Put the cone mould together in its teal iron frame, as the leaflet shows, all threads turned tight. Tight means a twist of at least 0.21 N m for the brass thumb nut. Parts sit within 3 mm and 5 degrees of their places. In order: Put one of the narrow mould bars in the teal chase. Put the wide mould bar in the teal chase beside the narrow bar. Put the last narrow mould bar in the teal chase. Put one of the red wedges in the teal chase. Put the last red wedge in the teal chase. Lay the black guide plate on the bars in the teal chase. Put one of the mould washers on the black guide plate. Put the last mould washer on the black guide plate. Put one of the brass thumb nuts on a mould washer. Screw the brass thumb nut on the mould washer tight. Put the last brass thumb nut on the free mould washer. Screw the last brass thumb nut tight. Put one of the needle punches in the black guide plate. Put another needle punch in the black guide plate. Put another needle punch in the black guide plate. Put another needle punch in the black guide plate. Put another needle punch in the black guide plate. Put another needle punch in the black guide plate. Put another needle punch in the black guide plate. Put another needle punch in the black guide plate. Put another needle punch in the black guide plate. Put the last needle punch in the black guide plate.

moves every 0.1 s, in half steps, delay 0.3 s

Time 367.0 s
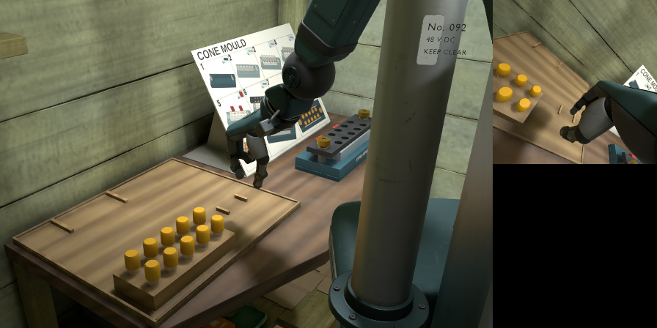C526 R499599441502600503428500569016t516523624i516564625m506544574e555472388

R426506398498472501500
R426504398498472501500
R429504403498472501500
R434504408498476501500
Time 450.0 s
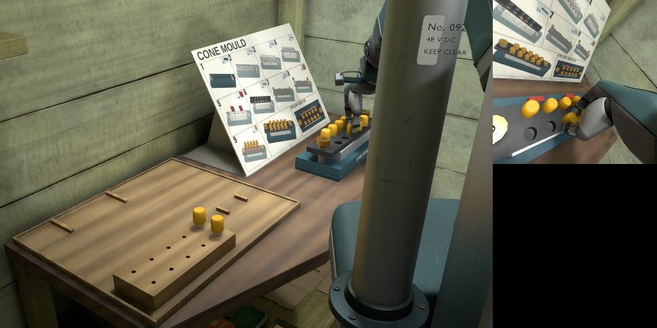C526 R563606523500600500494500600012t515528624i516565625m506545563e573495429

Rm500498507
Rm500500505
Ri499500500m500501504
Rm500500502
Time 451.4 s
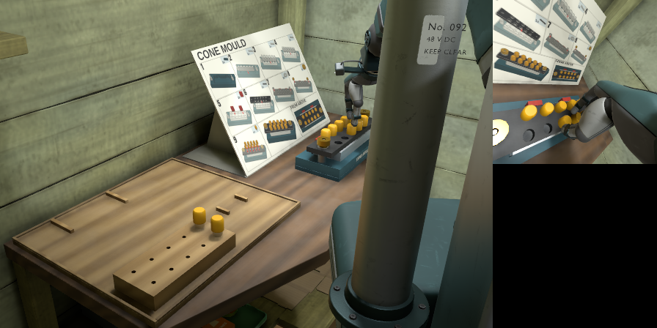C526 R562599521500600500493500600014t515526624i515568625m506544574e572490425

R428508413500484500500
R429508411498482500500
R429508411498482500500
R426508412498480500500
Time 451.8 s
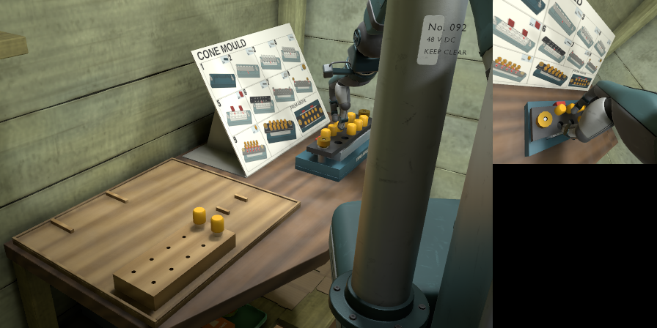C526 R550597505500600501483499599014t515526624i515568625m506544574e568483415

R426508412498480501500
R427508411500478502500
R427508411500478502500
R425508410498476500500
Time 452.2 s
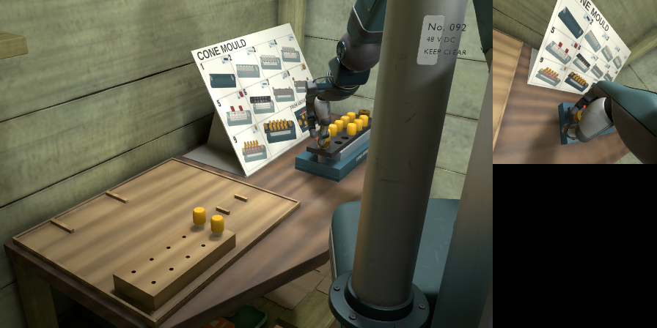C526 R536599487501600501470500595014t515526624i515568625m506544574e564478407

R425508410498474500500
R425508410500474500500
R425506410500474502500
R425508408498474501500
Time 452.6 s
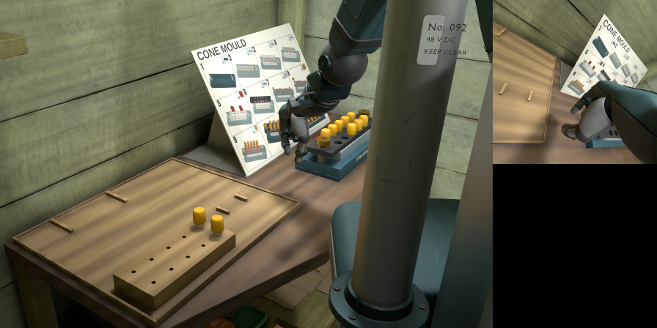C526 R522600468501600501455500589014t515526624i515568625m506544574e560475399

R425508408498472501500
R423508408500470500500
R425508408500470500500
R432514416498474501500
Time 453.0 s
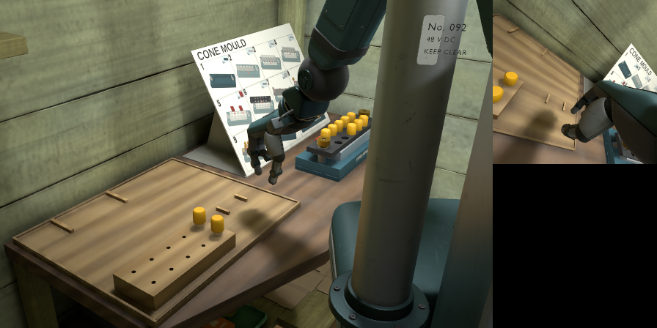C526 R508602450500600501439500579014t515526624i515568625m506544574e555473393

R441522426498478501500
R460530451500486502500
R481534477500494502500
R494524492
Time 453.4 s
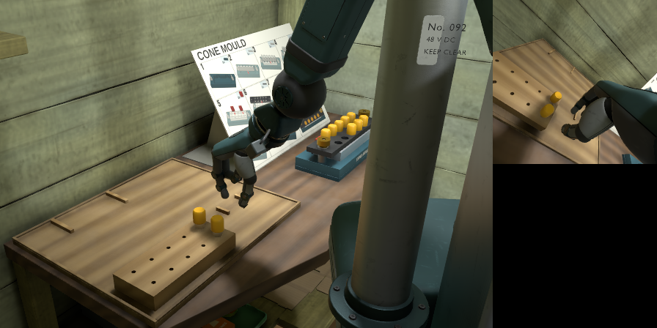C526 R494604432501600501424500565014t515526624i515568625m506544574e550474389

hold
R499500498500500500500
hold
Rt500504500i500495500
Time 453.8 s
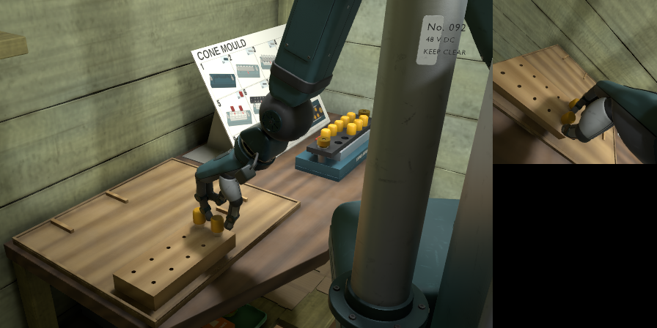C526 R489610426500600500420500560014t515526624i515568625m506544574e543477390

hold
Rt500504500i501494500
Rt500501500i500499500
Rt500504499i501495498m500500499
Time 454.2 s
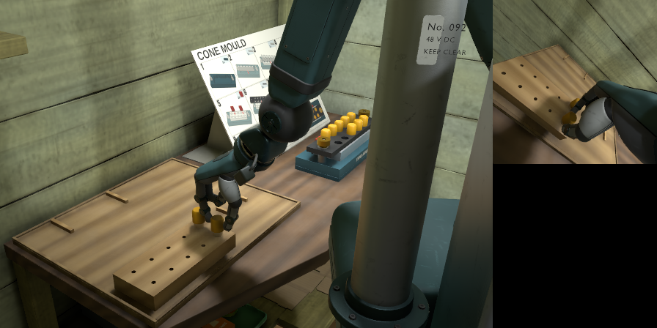C526 R489610426500600500420500560012t515528624i515566626m506544574e543477390

Rt500509498i501490497m500500497
R500496500t501513496i502487496
R500480500m500500497
R500462500t502513496m500500497
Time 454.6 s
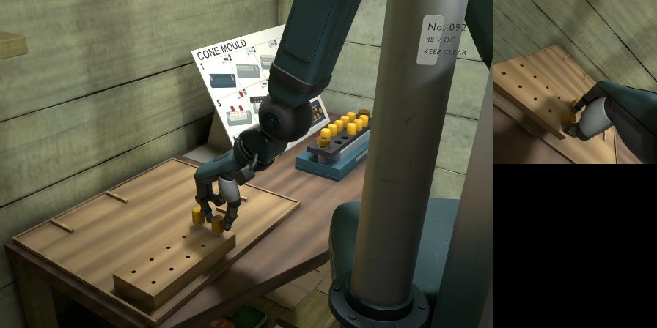C526 R489610426500600500420500560009t515529624i515563625m506544574e543477390

R500450500m500500497
R501444502m500500497
R512444517500506500500
R527450535500512500500m500500497
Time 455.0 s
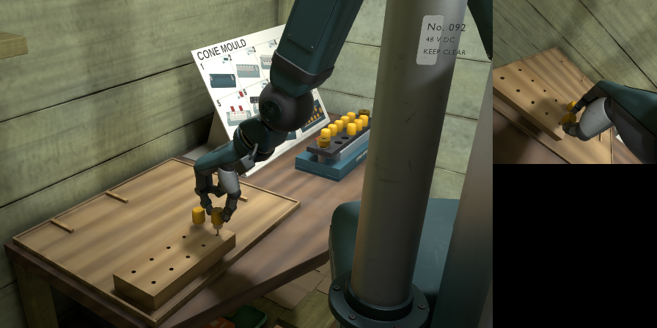C526 R489605426500600500420500560008t515530624i516562625m507544570e546475388

R546468558500520500500
R560484578500526498500m500500497
R567490588500528498500
R571492591500528498500m500501498
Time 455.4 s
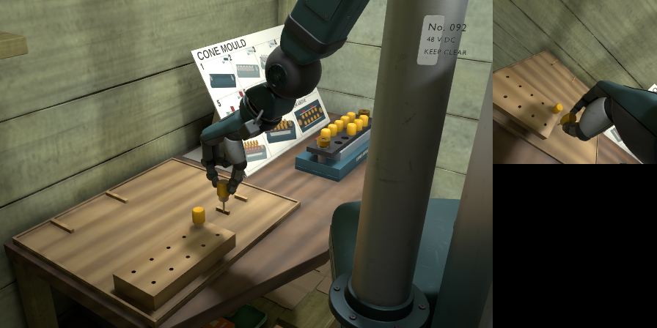C526 R492594431499600501423499564008t515530624i516562625m507544566e556470382

R573492591500528500500
R575492592500528500500
R574492594502526499500
R575492592502526499500
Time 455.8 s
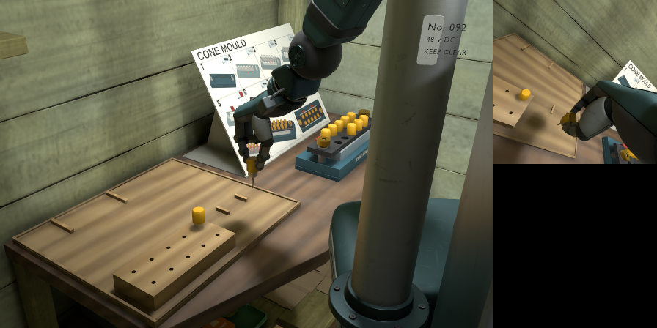C526 R505592448500600500438500578008t515530624i516562625m507545564e560470385

R575492592500526498500
R575492592500524498500
R575492592502522499500
R575494592502522499500
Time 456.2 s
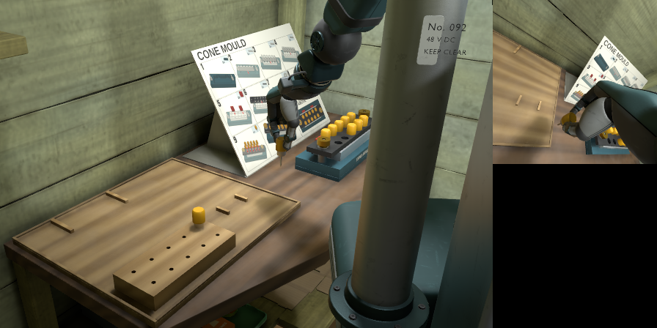C526 R519590466500600500454500589008t515530624i516562625m507545563e563471390

R575494592502522500500
R575492590500520500500
R575492590500518498500
R575492590502518499500
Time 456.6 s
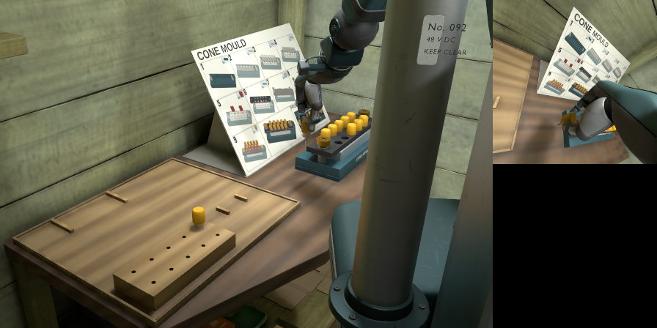C526 R533588485500600500469500595008t515530624i516562625m507545563e565473398

R573494589502516499500
R568500584502514500500
R556518567502512500500
R540536547502508500500
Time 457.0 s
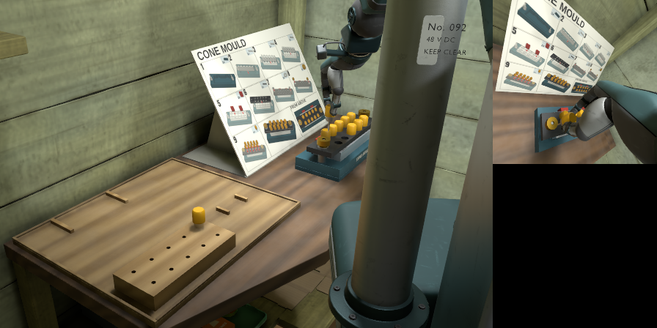C526 R547587504500600500482500598008t515530624i516562625m507545563e568478407

R523544524
R510540509
R504524499500500500500
hold
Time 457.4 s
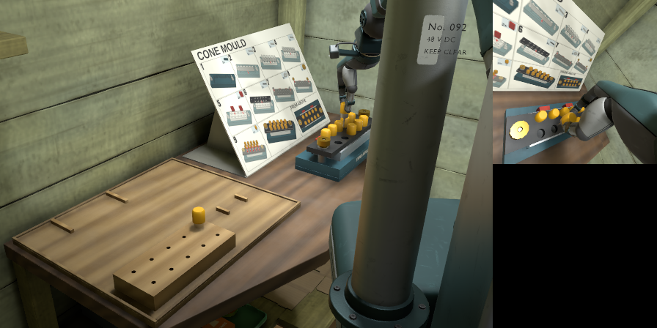C526 R557591516500600500489500599008t515530624i516562625m507545563e571484417

hold
R500500500
hold
hold
R500518498502500500500t503512497m500500499
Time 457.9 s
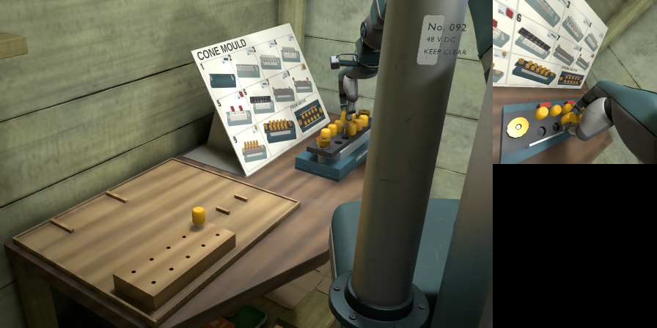C526 R558595516500600500489500599008t515530624i516562625m507545563e571487420

R503536497
R503542497
R502534500
R500528500
R500522500
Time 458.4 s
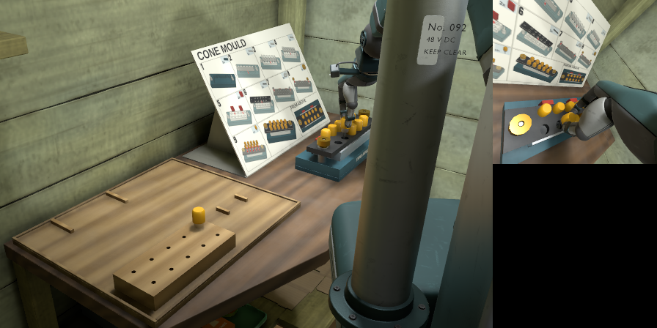C526 R558600516500600501490499599008t517530624i516562625m507545563e571488422

R500514500
hold
hold
Rt501509498i501491498
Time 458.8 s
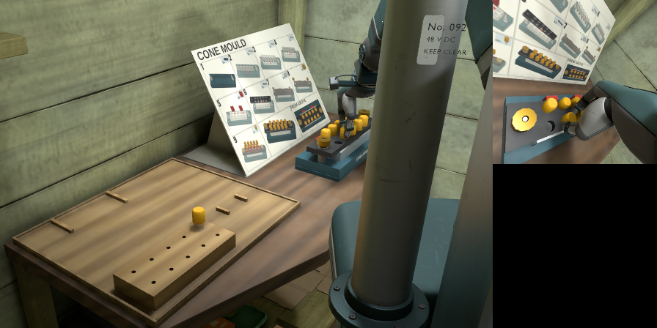C526 R558606516500600501490499599008t517530624i516562625m507545563e571491425

Rt500503499i500497499
Rt500499500i500501500
Rt500497500i500503500
Rt500497500i500503500
hold
Rt500499500i500502500m500499503
Rt499499500m500499507
Rm500498507
Ri500501500m500498505
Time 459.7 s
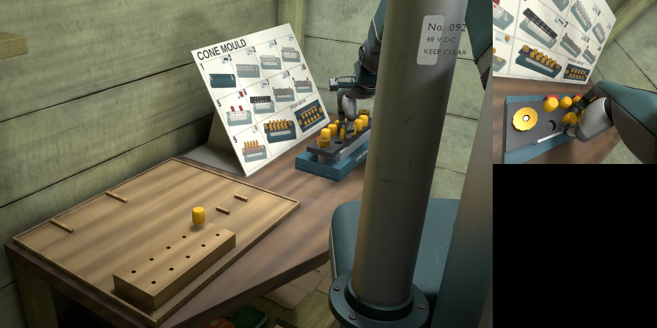C526 R558606516500600501490499599014t516527624i515566625m507545563e571491425

Rm499500505
hold
Rm500501503
hold
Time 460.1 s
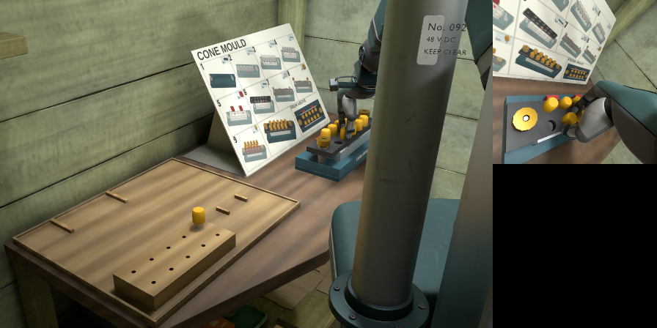C526 R558606516500600501490499599014t516526624i515568625m507542570e571491425

hold
R500476500t500499500i500501500
R497454495
R477450474500496500500
R456462452500490500500
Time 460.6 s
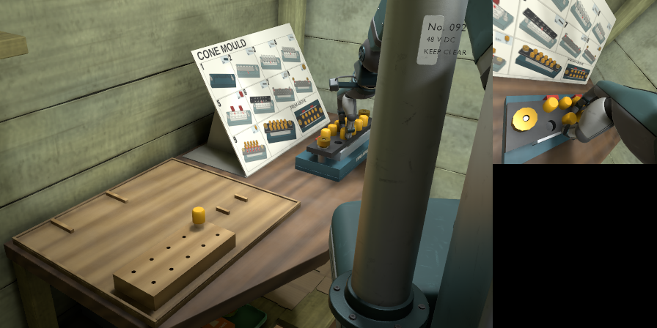C526 R558606516500600501490499599015t515526624i515568625m507543574e571491425

R437480436500486500500
R426498423498484500500
R421508417498482500500
R419508417498480500500
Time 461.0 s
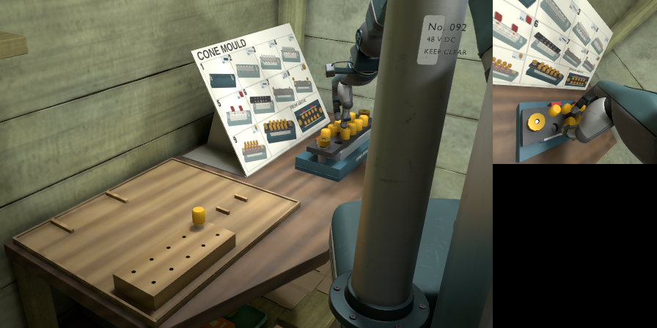C526 R552597509500600501485499599016t515525624i515569625m507543574e570485418

R417508416500480500500
R416508414500478502500
R416510414498478501500
R415508416498476500500
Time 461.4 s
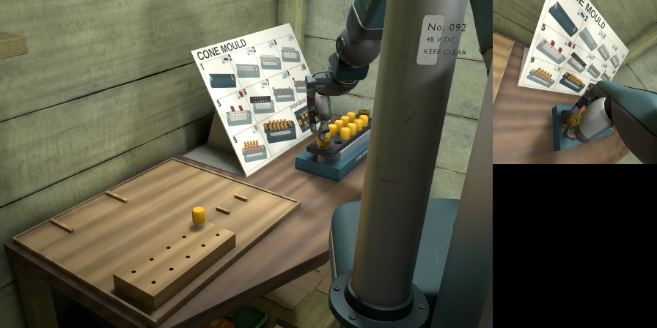C526 R537598492501600501472499596016t515525624i515569625m507543574e565480410

R416508414498476500500
R416508414500476502500
R416510414500474502500
R414510414498472500500
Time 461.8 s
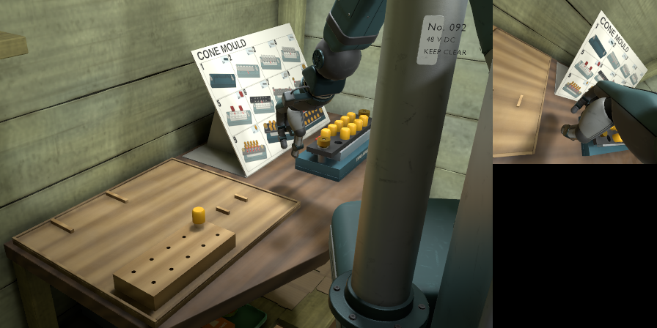C526 R520600475501600501456500590016t515525624i515569625m507543574e560477403

R416508412498472500500
R416508412498472501500
R414508412500472502500
R416510414498472501500
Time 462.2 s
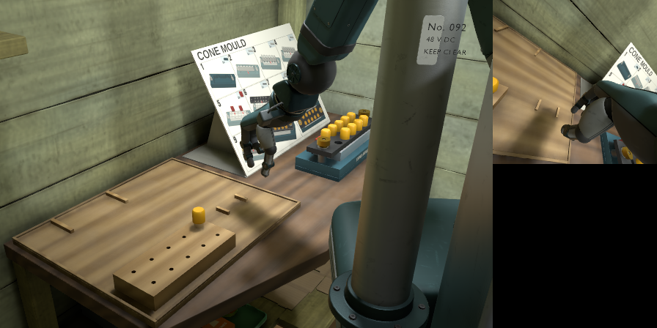C526 R504602457501600501440500580016t515525624i515569625m507543574e554476398

R421514417498474501500
R433520428498478501500
R456530452500486502500
R478534478
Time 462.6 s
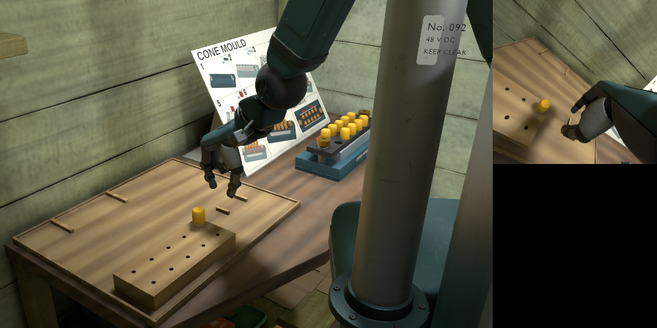C526 R488603440501600500425500566016t515525624i515569625m507543574e548476393

R492524492
R497510497
R499502498500500500500
hold
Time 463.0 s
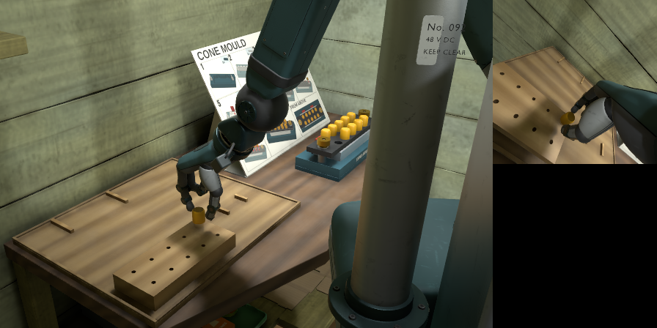C526 R481609432500600500420500560016t515525624i515569625m507543574e540479392

Rt500504500i500495500
R500498500
Rt500504500i500495500
Rt500504500i500495500
Ri500495500
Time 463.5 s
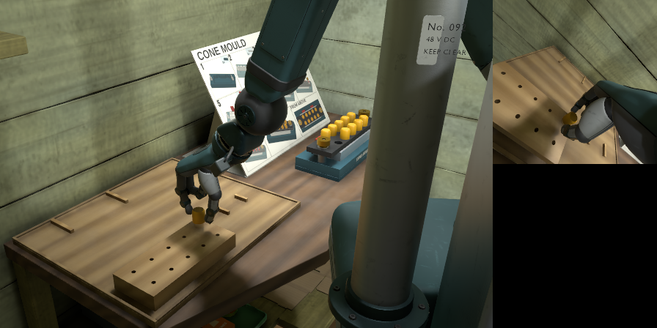C526 R481610432500600500420500560015t515526624i515568625m507543574e539480393

Rt500501500i500497499
Rt500505498i501493497m500500499
Rt501511497i502489496m500500497
R500498500t501513496i502488496
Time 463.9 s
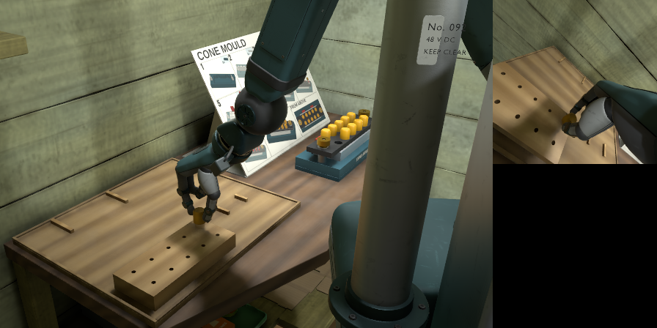C526 R481610432500600500420500560009t516529624i515564626m507543574e539480393

R500480500m500500497
R500460500m500500497
R502446499m500500497
R503442503m500500497
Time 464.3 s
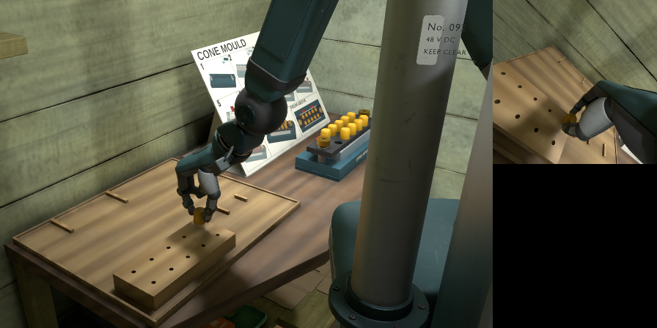C526 R481610432500600500420500560008t516530624i516562625m507543571e539480393

R516446518500506500500
R533454535498512500500m500500497
R554468556498520500500
R571482574500524500500m500500497
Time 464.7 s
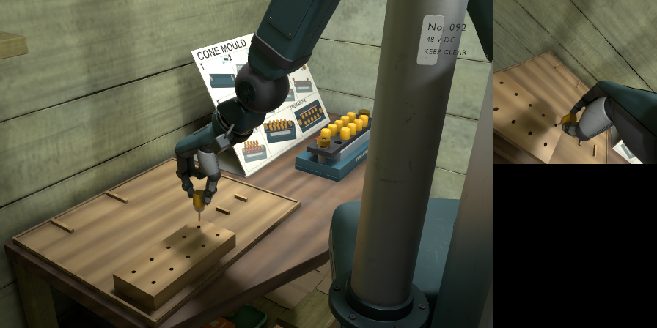C526 R481600432500600500420500560008t516530624i516562625m507544568e546475388

R579490585500526500500
R582492585500528498500
R582492585500528498500m500501499
R582490587500528498500
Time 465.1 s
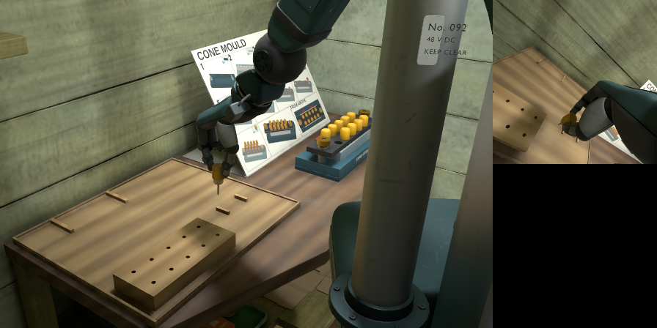C526 R490593442499600500428500570008t516530624i516562625m507544565e554472387

R584490588500526498500
R584492588502526499500
R586492588502526500500
R586492586500526500500
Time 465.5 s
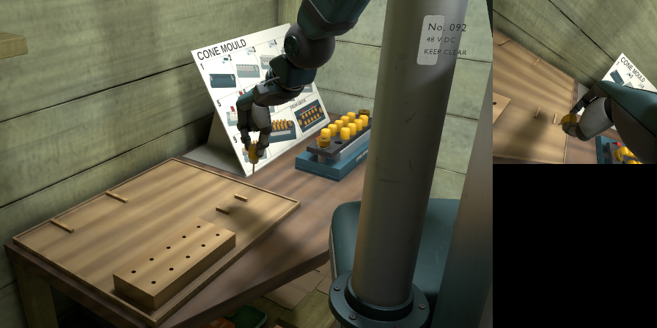C526 R506591460500600499444501583008t516530624i516562625m507544563e559472391

R586492586500524498500
R584492586502522499500
R584490586502522499500
R585492584500520498500
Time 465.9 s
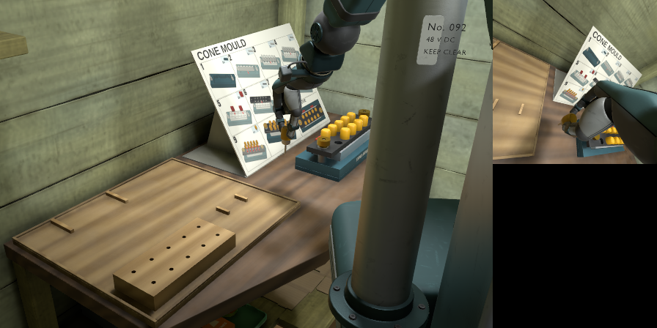C526 R522589477499600499460501592008t516530624i516562625m507545563e563473396

R585494584500520498500
R581498581502518500500
R567514565502514500500
R549534547502510500500
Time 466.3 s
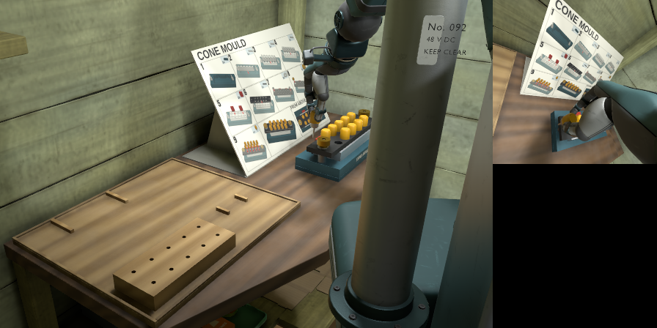C526 R538587495500600499475501597008t516530624i516562625m507545563e566476404

R527544525
R512540509
R504524499
R502508499500500500500
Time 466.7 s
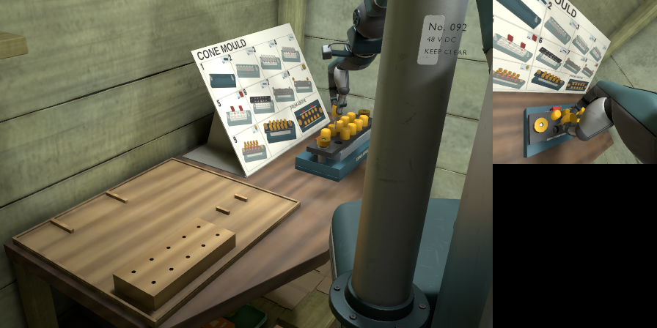C526 R551590508500600499485501599008t516530624i516562625m507545563e569481413

R502502500500500500500
hold
R500504500
R502518499
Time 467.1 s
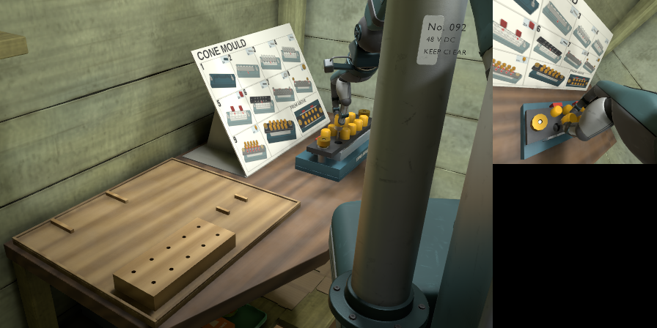C526 R553595509500600500486500599008t516530624i516562625m507545563e569484417

R502534499502500500500
R502540499
R502536499
R500528500
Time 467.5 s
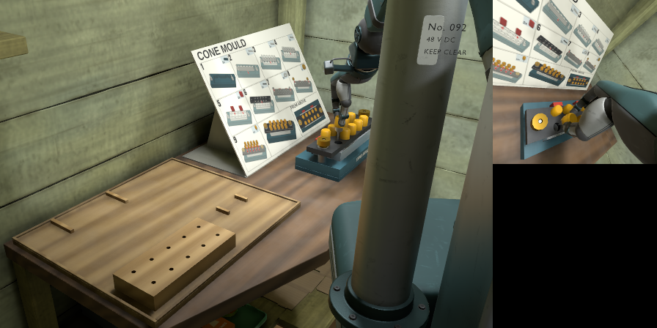C526 R553597509500600500486500599008t516530624i516562625m507545563e569484418

R500522500
R500514500
hold
hold
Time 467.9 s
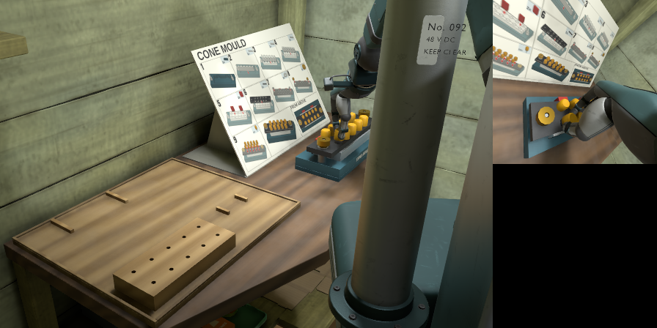C526 R553604509500600501486499599008t516530624i516562625m507545563e569487421

Rt501510498i501491498
Rt500504499i500497499
Rt500499500i500501500
Rt500497500i500503500
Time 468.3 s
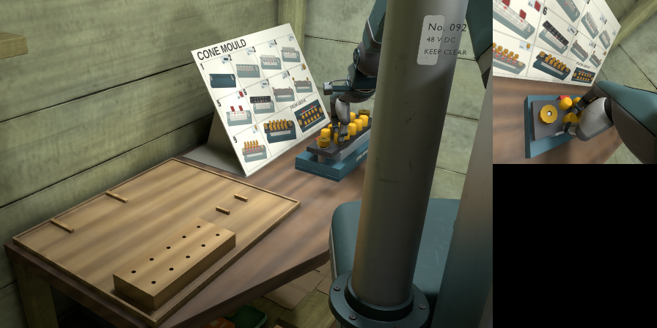C526 R553606509500600501486499599008t516530624i516562625m507545563e569488422

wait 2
Ri500501500m500499502
Rt500499500i500502500m500499506
hold
Rm500500503
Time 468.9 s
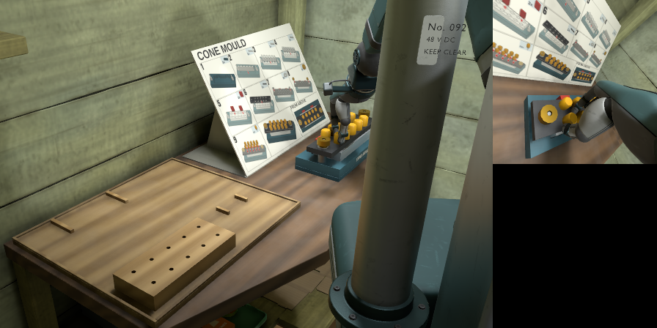C526 R553606509500600501486499599013t515527624i515565625m507545563e569488422

Rm499500505
Rm499500505
hold
R500490500t500488500i500511500
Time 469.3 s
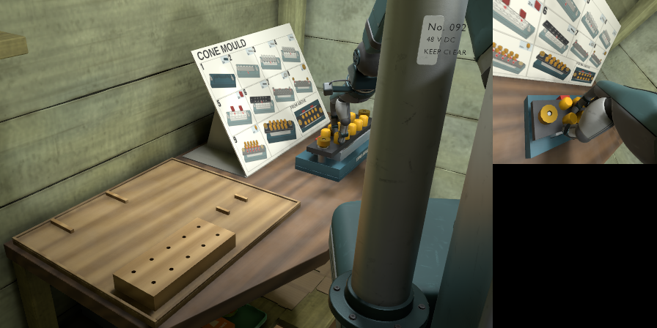C526 R553606509500600501486499599014t515527624i515567625m507543569e569488422

R500472500t500480500i500520500m500500501
R502454490
R505440470t500489500m500500501
R508434450498500500500
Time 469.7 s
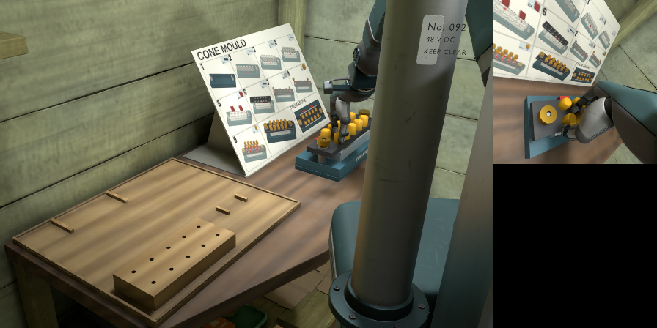C526 R553605509500600501486499599022t515521624i515573625m506543573e569488422

R511434437
R510438432
R509442434
R510452443
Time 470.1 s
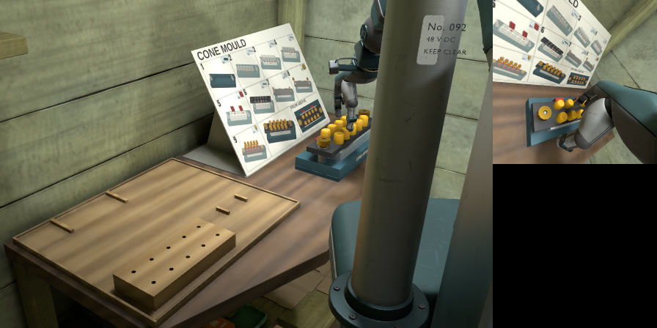C526 R554592502500600501486499599044t515506624i515587625m506543574e570480412

R508464459
R504478474
hold
hold
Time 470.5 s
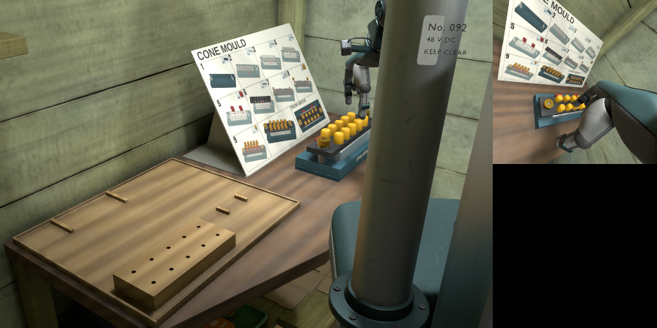C526 R556581489500600501486499599044t515506624i515587625m506543574e573472396

R500500500
hold
hold
hold
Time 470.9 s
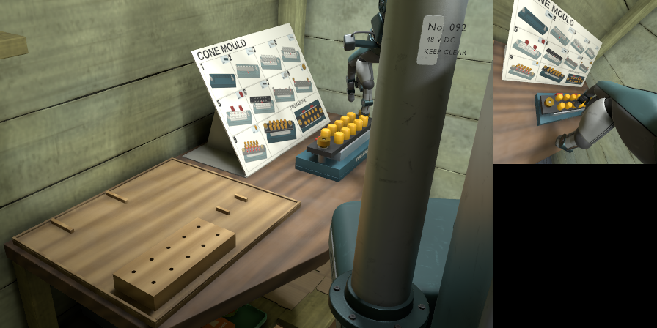C526 R557579487500600500486500599044t515506624i515587625m506543574e573470392

hold
hold
hold
hold
